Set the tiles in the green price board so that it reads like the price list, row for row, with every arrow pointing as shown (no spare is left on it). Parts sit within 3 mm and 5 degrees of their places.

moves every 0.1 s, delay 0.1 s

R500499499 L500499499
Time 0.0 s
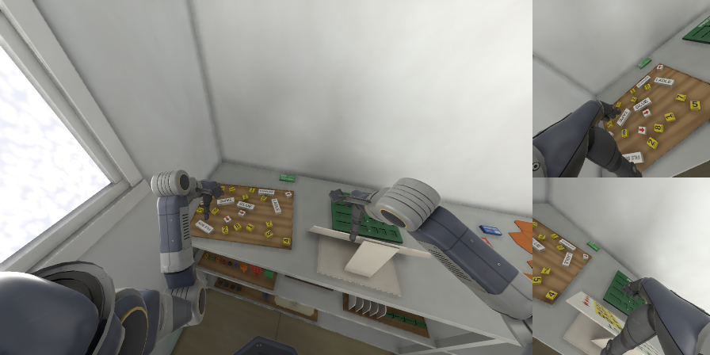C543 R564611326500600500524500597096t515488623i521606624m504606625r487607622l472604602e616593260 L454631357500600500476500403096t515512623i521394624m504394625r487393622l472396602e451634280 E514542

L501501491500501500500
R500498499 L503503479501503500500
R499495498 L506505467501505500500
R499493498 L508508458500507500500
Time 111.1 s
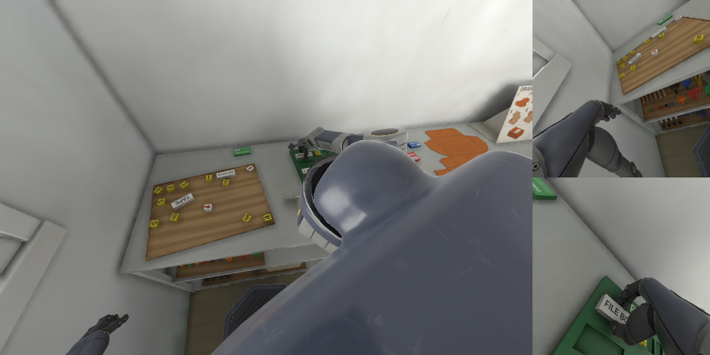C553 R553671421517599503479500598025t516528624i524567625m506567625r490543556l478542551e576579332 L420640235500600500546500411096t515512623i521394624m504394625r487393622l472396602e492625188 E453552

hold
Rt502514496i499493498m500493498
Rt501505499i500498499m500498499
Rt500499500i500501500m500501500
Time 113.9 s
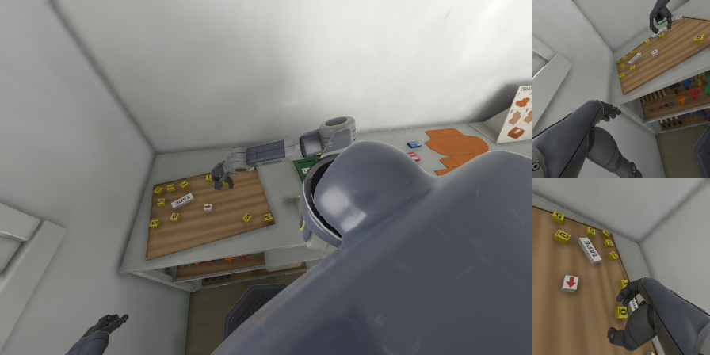C553 R454659363504600506412501548047t515516624i524577625m507578625r490540566l479539560e552581346 L421640235500600500546500411096t515512623i521394624m504394625r487393622l472396602e493625188 E453552

R449501468499487501500e455503507
R449502468499487501500e453502504
R449502469499487501500e451502500
R449502469499487501500e450500497
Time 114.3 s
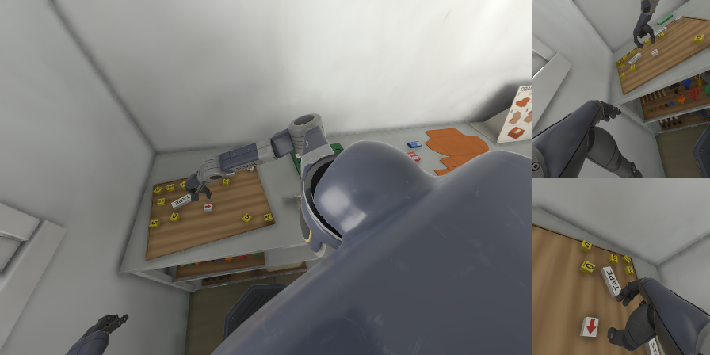C553 R432660349502600504404501529047t515516624i524577625m507578625r490540566l479539560e531581349 L421640235500600500546500411096t515512623i521394624m504394625r487393622l472396602e493625188 E453552

R449503469498487501500e449500493
R449504469498487501500e449502488
R450504469499488501500e450505483
R451505470499488501500e452509478
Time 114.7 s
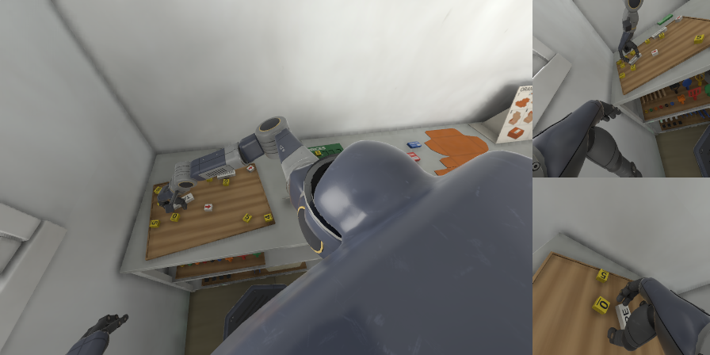C553 R409662336501600502400501510047t515516624i524577625m507578625r490540566l479539560e509582346 L421640235500600500546500411096t515512623i521394624m504394625r487393622l472396602e493625188 E453552

R453506472499488501500e456512474
R463508478499490501500e465513474
R476509484499493501500
R489507492
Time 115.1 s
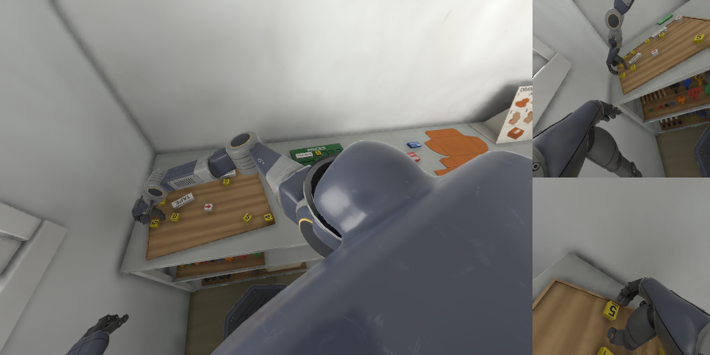C553 R391666325501600500400501494047t515516624i524577625m507578625r490540566l479539560e490586336 L421640235500600500546500411096t515512623i521394624m504394625r487393622l472396602e493625188 E453552

R498504498
hold
hold
hold
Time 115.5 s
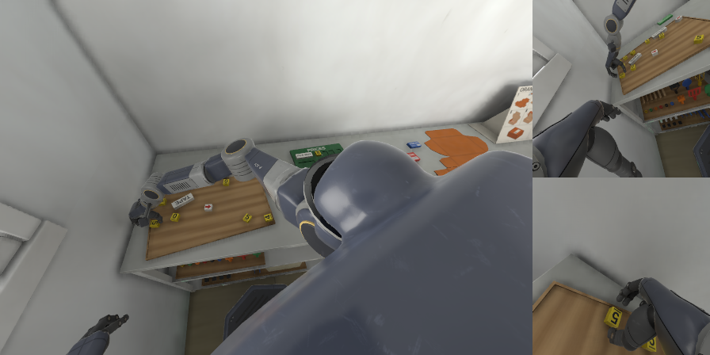C553 R389668324500600500400500492047t515516624i524577625m507578625r490540566l479539560e487589333 L421640235500600500546500411096t515512623i521394624m504394625r487393622l472396602e493625188 E453552

hold
hold
hold
R502500500
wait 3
R501505499t500508500i500492500m500492500
